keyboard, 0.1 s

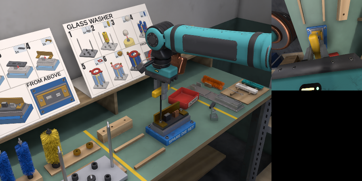R 70 556 925, 0 100 0, -73 0 69, 19. Camera 749, -2 50 87, 100 4 0

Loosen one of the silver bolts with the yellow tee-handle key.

> f1 e12 x19
